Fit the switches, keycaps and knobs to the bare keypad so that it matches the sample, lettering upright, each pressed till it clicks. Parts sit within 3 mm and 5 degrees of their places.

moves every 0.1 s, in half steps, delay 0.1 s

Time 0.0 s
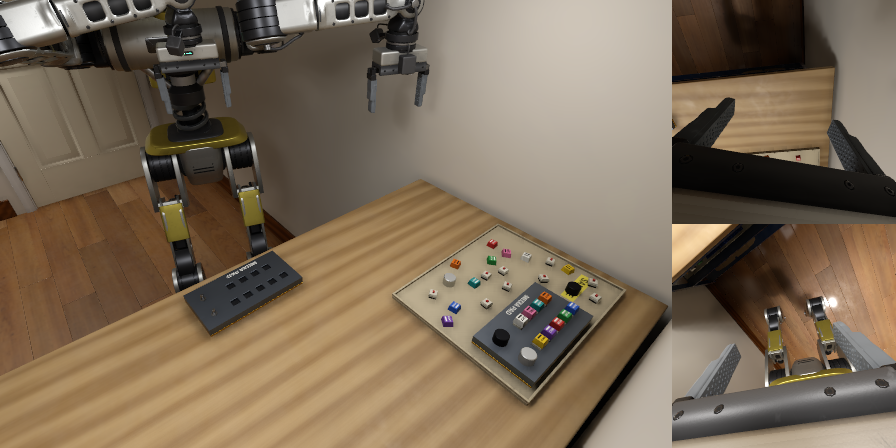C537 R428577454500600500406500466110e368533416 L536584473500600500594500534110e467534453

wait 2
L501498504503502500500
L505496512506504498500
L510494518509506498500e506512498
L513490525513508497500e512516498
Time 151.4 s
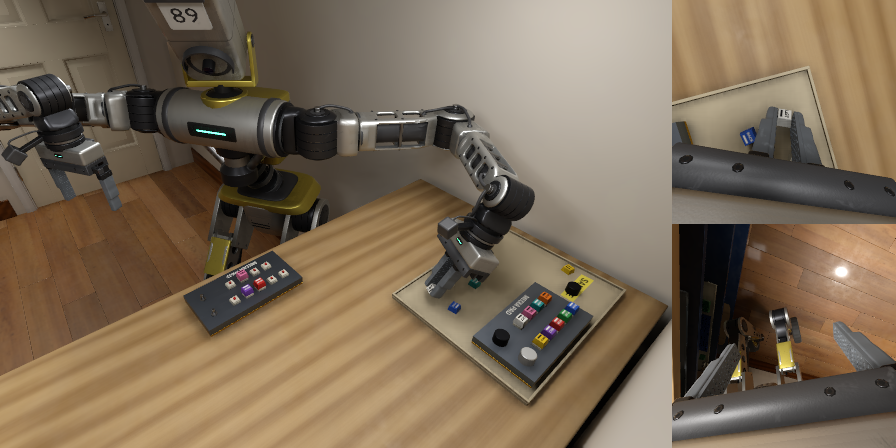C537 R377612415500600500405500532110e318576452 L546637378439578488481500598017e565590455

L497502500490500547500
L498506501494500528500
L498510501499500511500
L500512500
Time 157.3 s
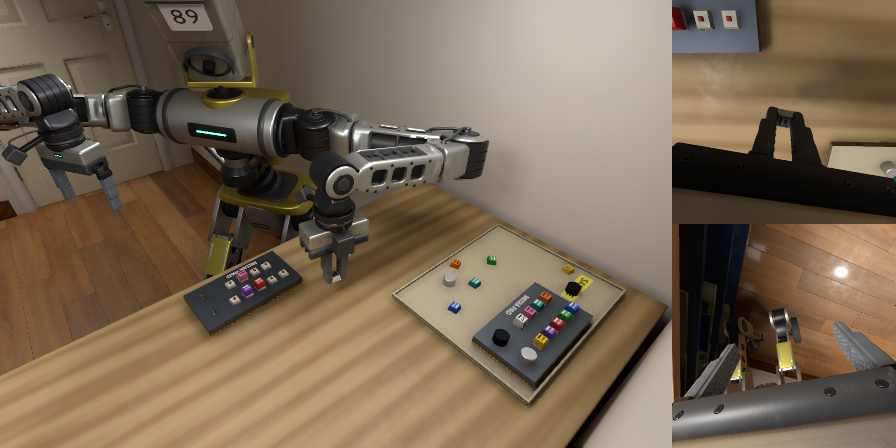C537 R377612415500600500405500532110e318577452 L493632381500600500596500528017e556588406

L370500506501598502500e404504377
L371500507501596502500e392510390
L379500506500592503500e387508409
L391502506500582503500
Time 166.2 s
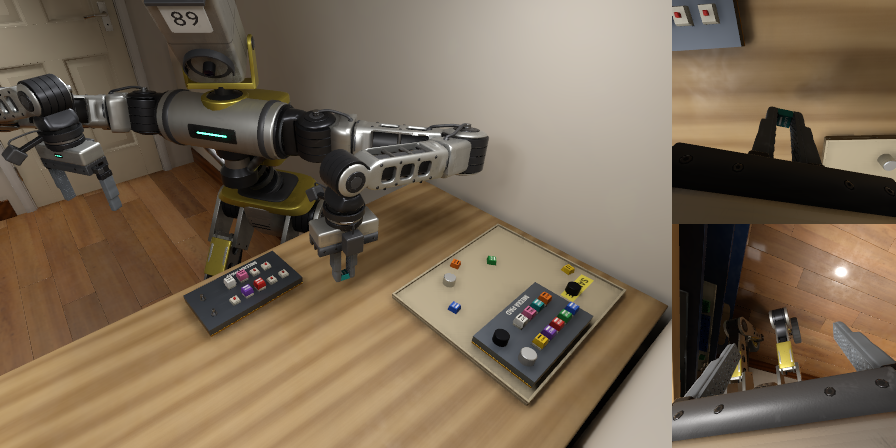C537 R377612415500600500405500532110e318577452 L498631383501600500598500522017e560588416

Re502500499 L374502529500606500500e429508375
L375500530501604502500
L384500528501596502500
L399502526501582502500
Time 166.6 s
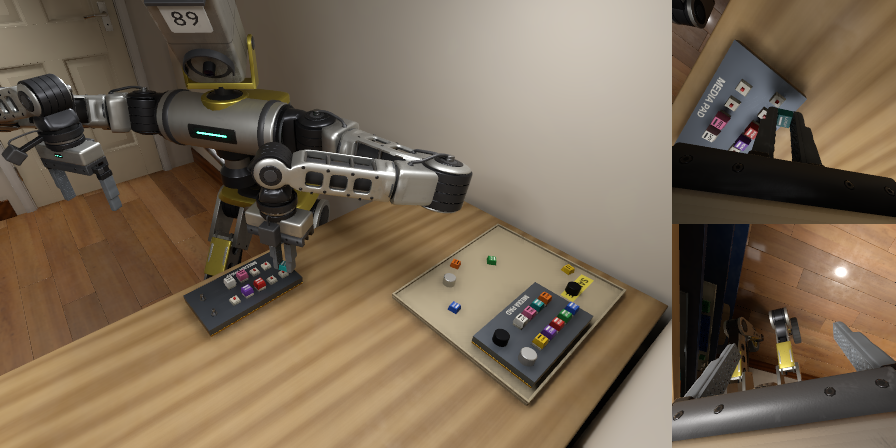C537 R377612415500600500405500532110e318577452 L470631389501600500584499445017e541589388

L431504517501554502500
L465506508501528502500
L487506503
L497506500498502501500
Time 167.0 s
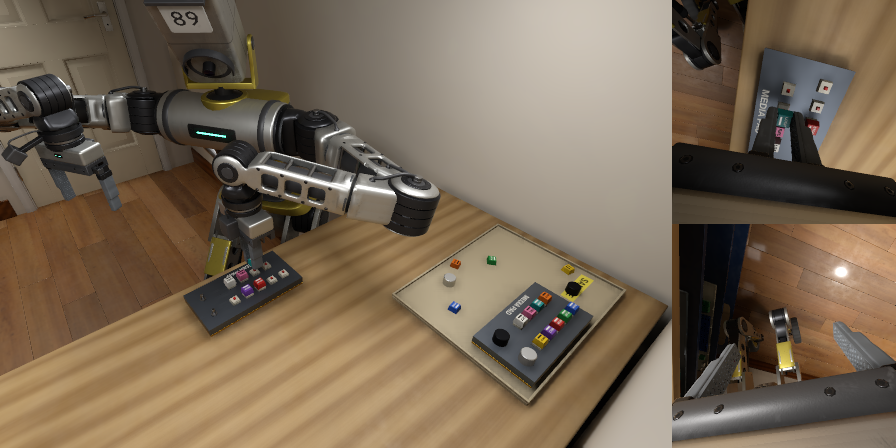C537 R377612415500600500405500532110e318577452 L460633392500600500566500425017e530591381

L500504500
hold
hold
L500508500
L500516500502500499500
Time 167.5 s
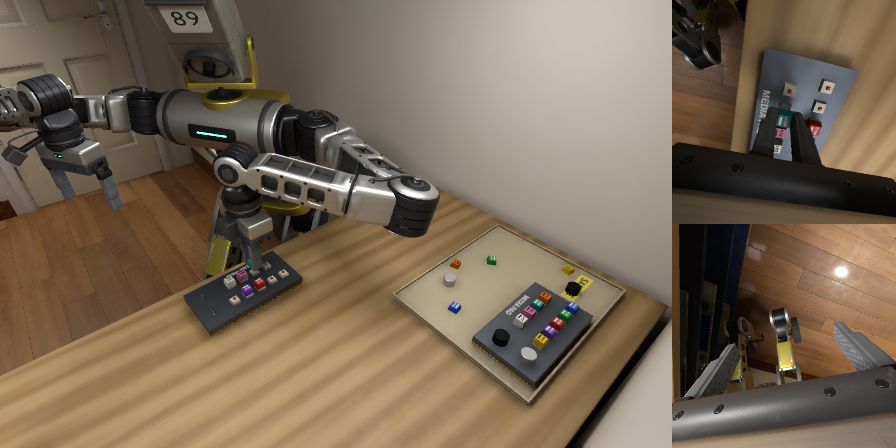C537 R377612415500600500405500532110e318577452 L460633392500600499566500424017e531591381

L500516500
L500512500
L502510499
L502510499
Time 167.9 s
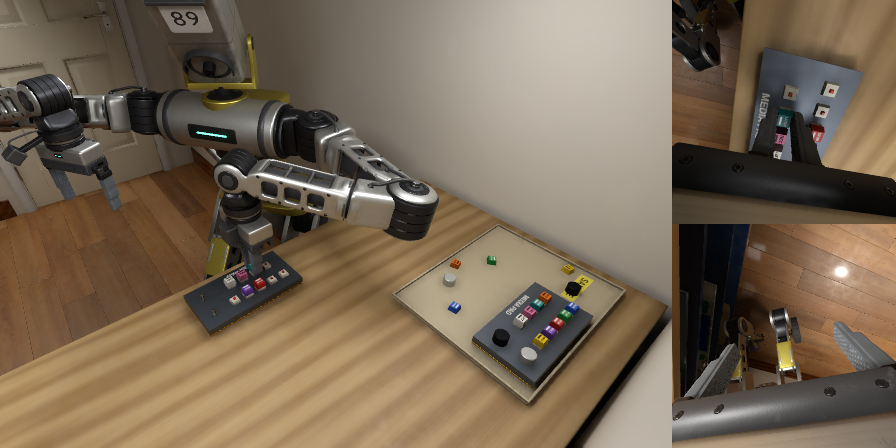C537 R377612415500600500405500532110e318577452 L460636392500600500565500424017e531593381

L500510500
L500514500
hold
hold
L501506502e506498501
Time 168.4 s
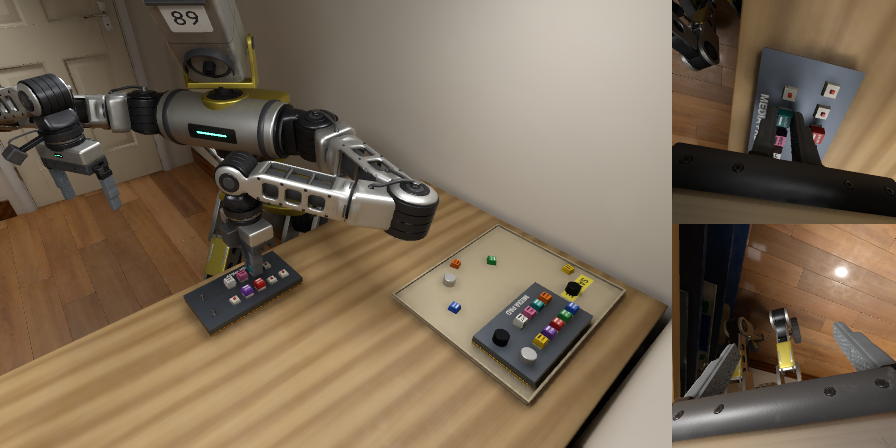C537 R377612415500600500405500532110e318577452 L460637392500600500565500424017e531593381

L501502502500500500510e506492501
L501500502500500500507
hold
hold
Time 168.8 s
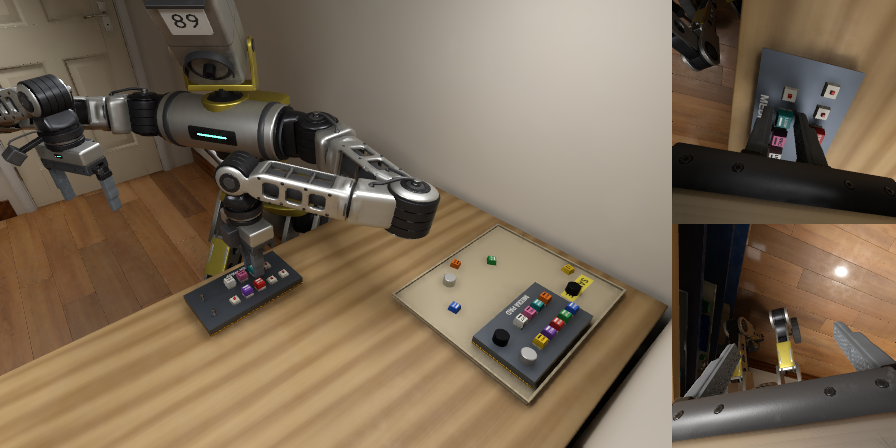C537 R377612415500600500405500532110e318578452 L460637392500600500565500424024e531592381

hold
hold
L500496500
L500482500
L502470499500498500500
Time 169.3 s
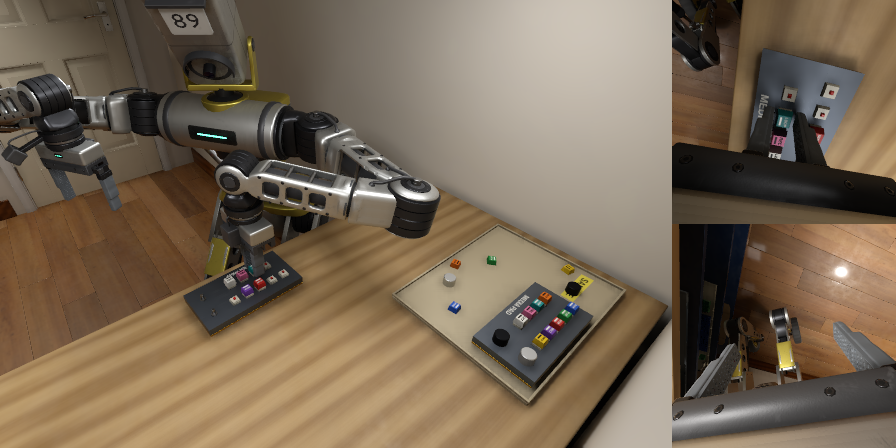C537 R377612415500600500405500532110e318578452 L461635392500600500565500424024e531591381

L515476496500484500500
L535488492500466500500
L565496485500438500500
L590498480500412500500
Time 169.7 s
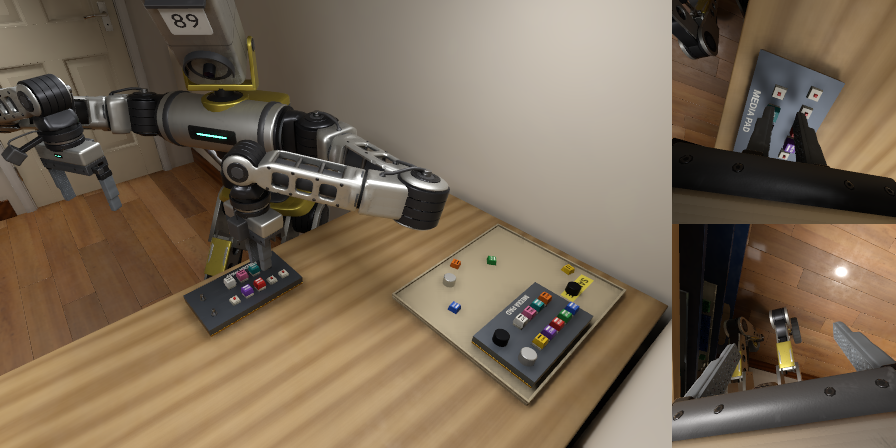C537 R377612415500600500405500532110e318578452 L469632390500600500584500445024e540590387

L603500478500398500500
L607500477502394499500
L610500477502392499500
L612500476500392500500
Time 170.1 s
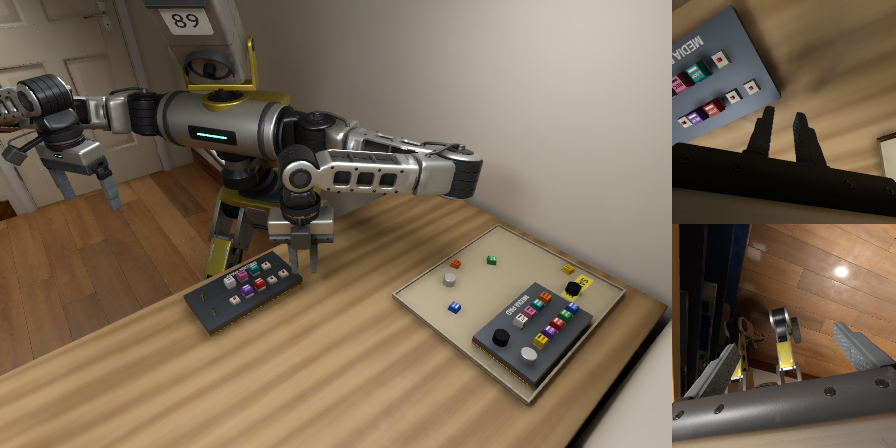C537 R377612415500600500405500532110e318578452 L492632385500600501597500523024e558589411

L611500474499392498500
L609500475499392498500
L609500475500394500500
L610500477502394499500e512492565
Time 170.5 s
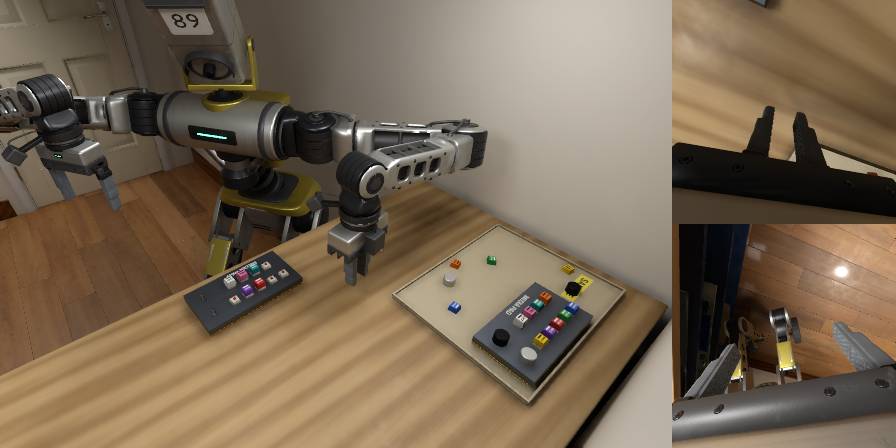C537 R377612415500600500405500532110e318578452 L517632380499600500548500588024e565586433

L609500475500392497500e508498551
L609500475499392498500e503498539
L609500475500394500500e501498523
L605502476502398499500e500496513
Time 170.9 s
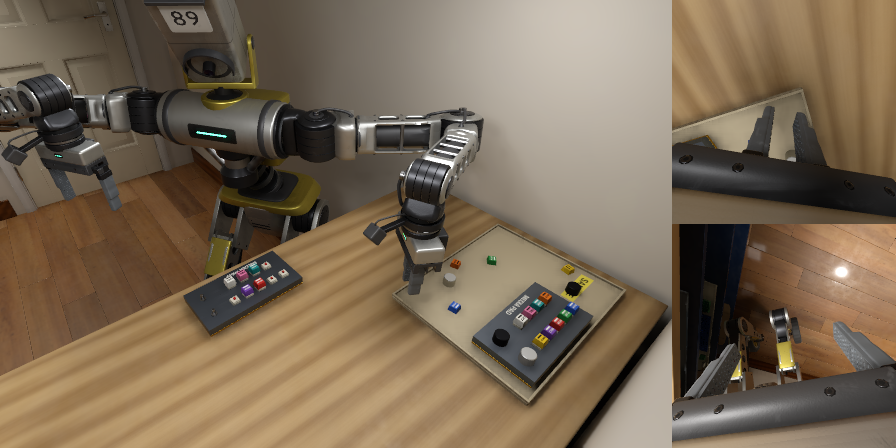C537 R377612415500600500405500532110e318577452 L542631374499600500467499594024e566585442

L584502480500416497500e501498507
L561504486499440498500
L534514491499468498500
L512524495499488498500
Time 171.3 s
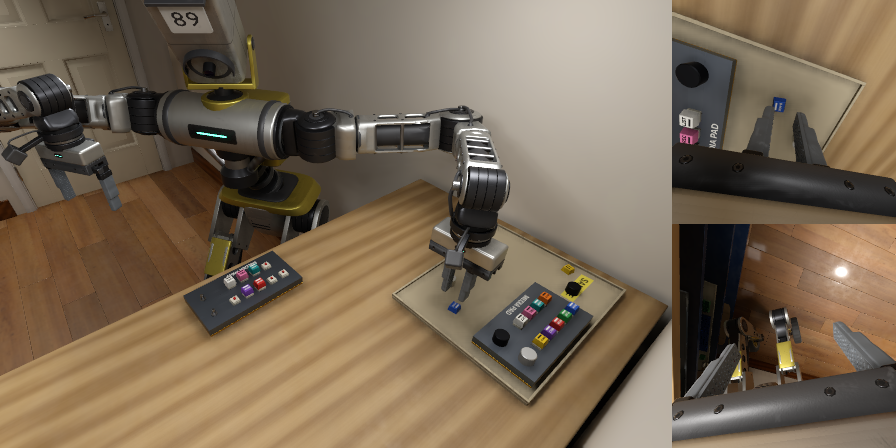C537 R377612415500600500405500532110e318577452 L556633371500600500427499568024e566585442

L502520499
L500510500
hold
hold
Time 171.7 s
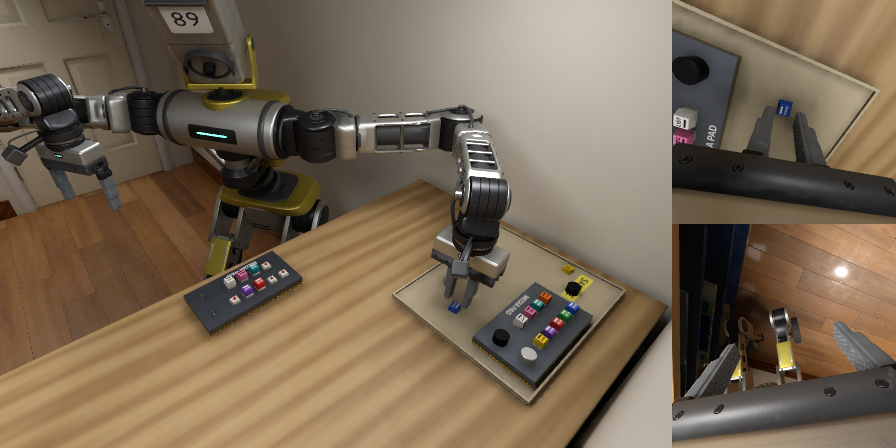C537 R377612415500600500405500532110e318577452 L556636371500600500426500567024e566585443

hold
L497504500
L497510500500502500500
L499516498
L500518500
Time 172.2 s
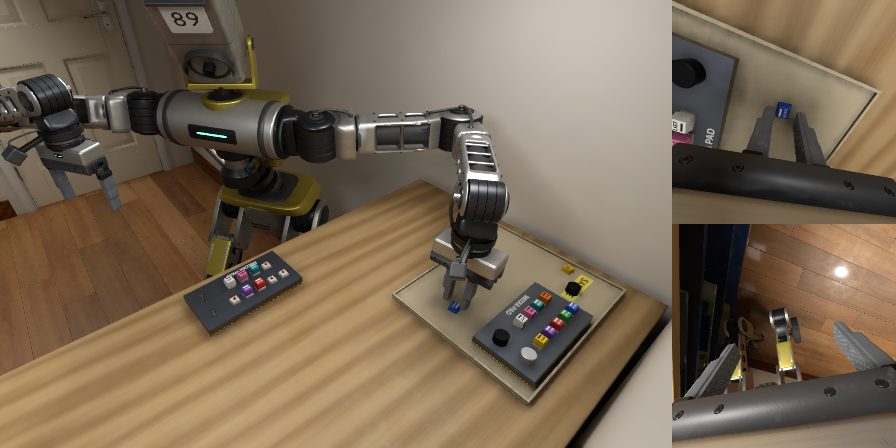C537 R377612415500600500405500532110e318577452 L556639371500600500427500568024e566585442

L500520500
L500520500500500500493
L500514500
L500508500
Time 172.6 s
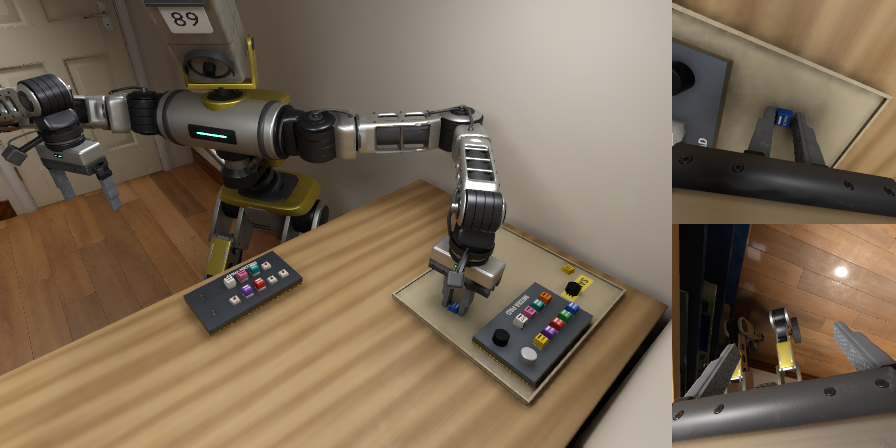C537 R377612415500600500405500532110e318577452 L556642371500600500427500568018e566584442

hold
L500506500502500499491
L500506500500500500491
L501506502500500500492
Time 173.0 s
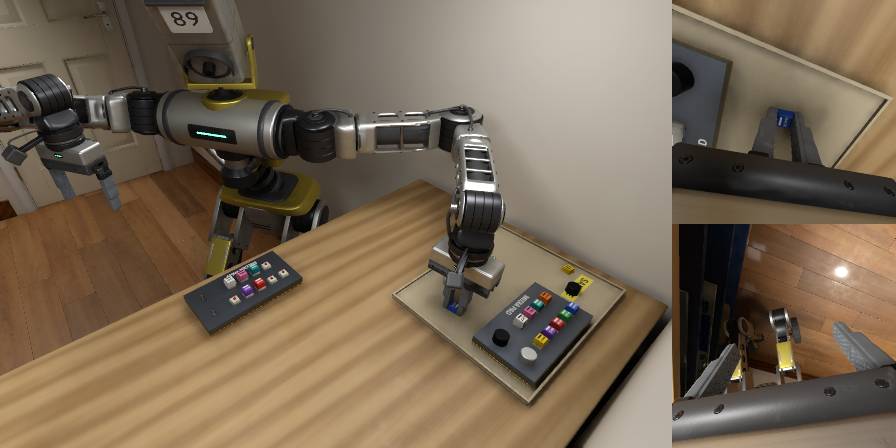C537 R377612415500600500405500532110e318577452 L556642371500600500427500568017e566584442

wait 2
L501504502
L500498500
L498482501500504500500
L491464502500510500500
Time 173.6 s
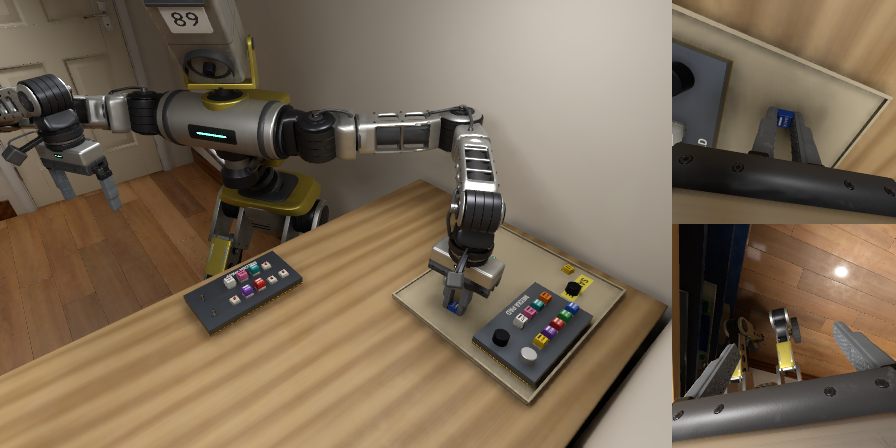C537 R377612415500600500405500532110e318577452 L556640371500600500428500569017e566584442

L472460507500532500500
L448466512501560502500e502510499
L427480518501584502500
L413494520500600500500
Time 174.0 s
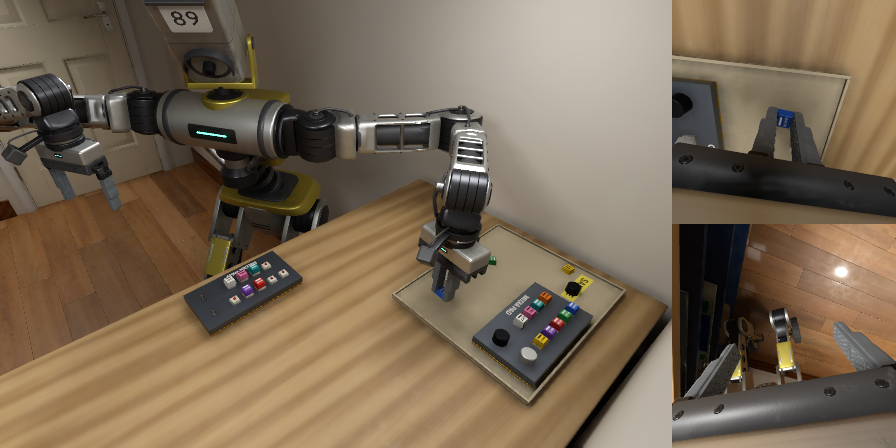C537 R377612415500600500405500532110e318577452 L542633374500600500472500596017e566585442

L407500522502606499500
L405500523501608502500
L407500525501608502500e499508470
L407500525501608502500e496512457
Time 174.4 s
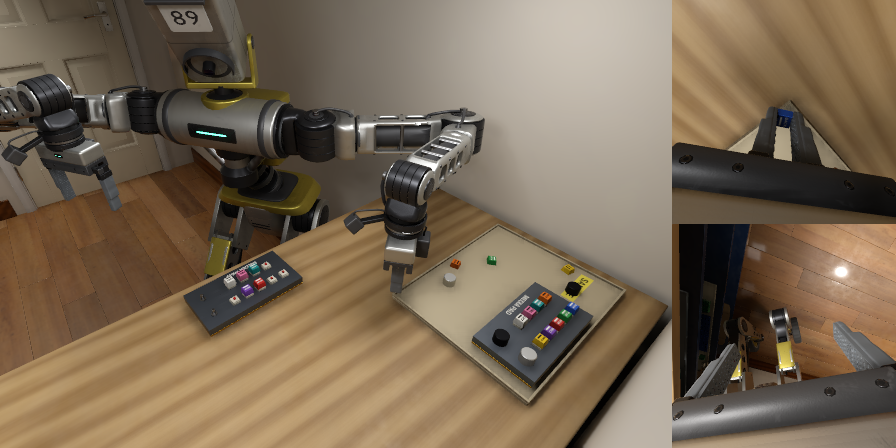C537 R377612415500600500405500532110e318577452 L522633379501600500553500585017e566586437

L407500522501608502500
L407502522500608500500
L405502523500608500500
L405500523501608502500
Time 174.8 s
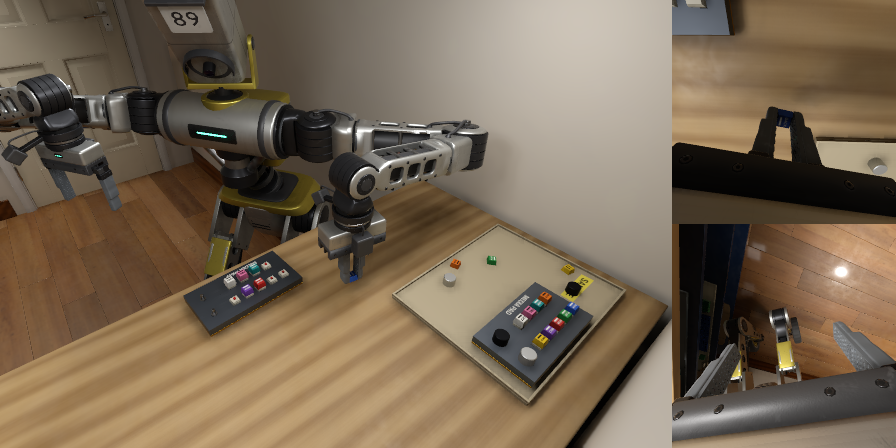C537 R377612415500600500405500532110e318577452 L503633384501600500596499528017e563587423

L407500522501608502500
L410500522501606502500
L414500521501600502500e447504407
L423500519500588500500e442502416
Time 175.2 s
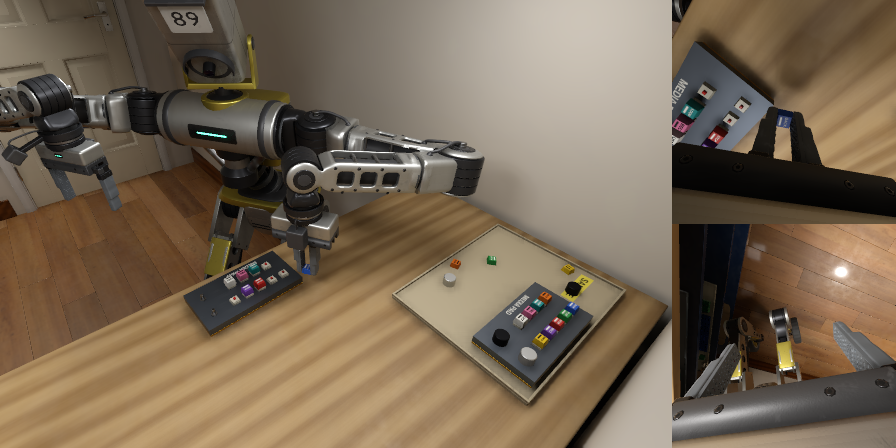C537 R377612415500600500405500532110e318577452 L483633389500600500586500449017e553589402

L446500513500562500500e455500442
L469500507501534502500
L487500503500514503500
hold
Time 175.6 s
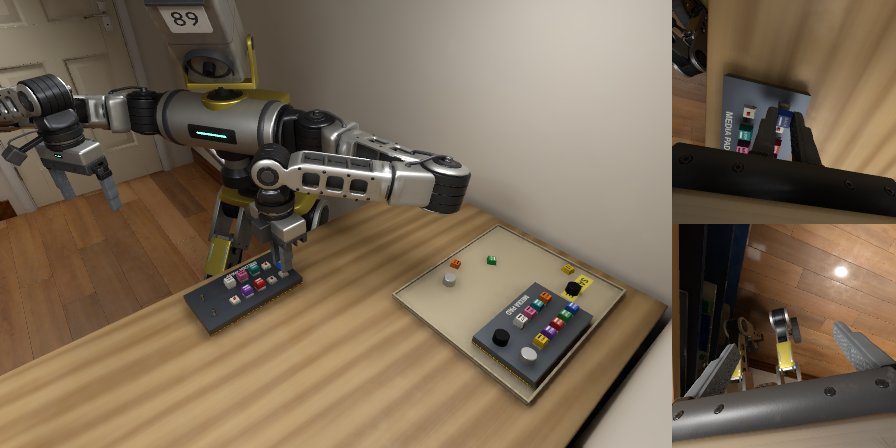C537 R377612415500600500405500532110e318577452 L475633391500600500565500424017e546589393

hold
hold
L502508499
L504514499
L503516500
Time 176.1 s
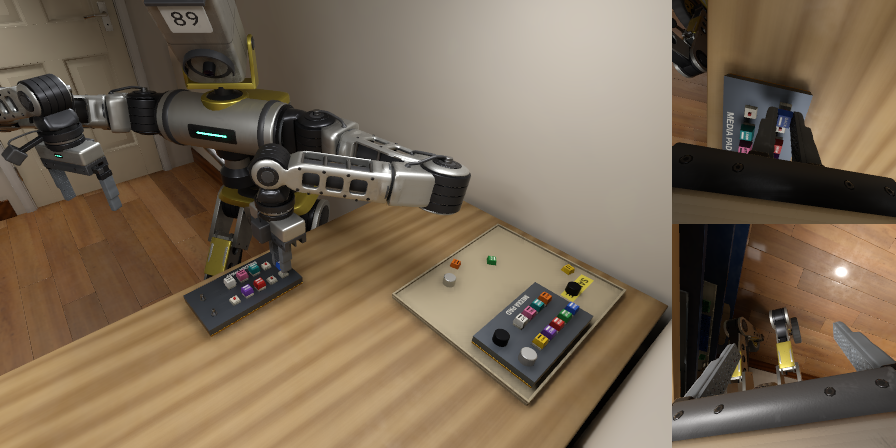C537 R377612415500600500405500532110e318577452 L475635391500600500565500424017e547590394

L500514500
L500510500502500499500
L500510500
L500510500
